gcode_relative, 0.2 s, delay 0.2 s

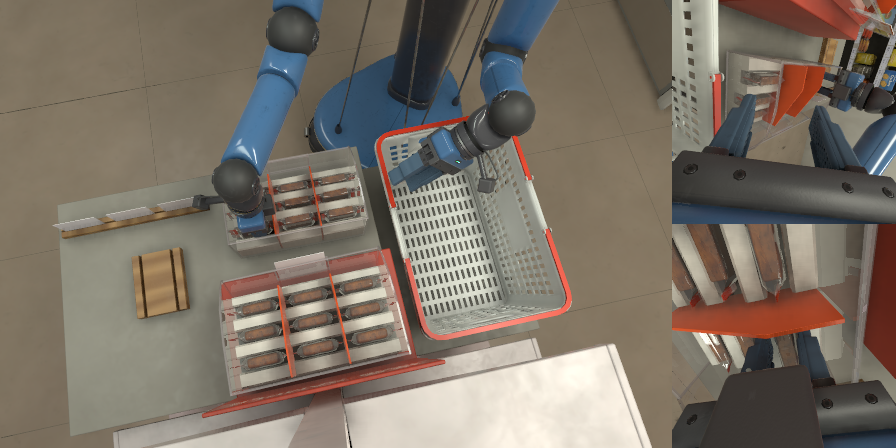R 676 -75 247, 6 5 -100, 77 64 7, 28. L 483 161 368, 61 -50 -61, 38 -50 78, 56. Base. Camera 828 198 1210, -23 -13 -96, -48 88 0

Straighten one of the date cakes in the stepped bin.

T1 G91 G1 X-10.4 Y0.3 Z25.7 A-3.5 B-4.1 C2.7 S27.8
